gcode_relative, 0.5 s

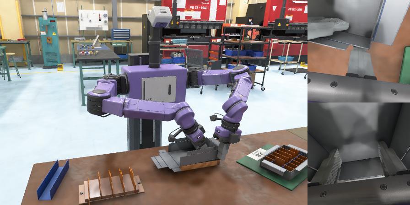R 498 53 49, 0 51 -86, -100 1 0, 68. L 575 95 55, 0 -17 -99, 0 99 -17, 0. Base. Camera 1256 -463 560, -88 34 -32, 35 94 2

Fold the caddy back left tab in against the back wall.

T1 G91 G1 X0.0 Y0.0 Z0.0 A0.0 B0.0 C0.0 S68.0
T2 G91 G1 X-3.6 Y-0.7 Z-0.1
M100 (base) 0.1 0.0 -0.1
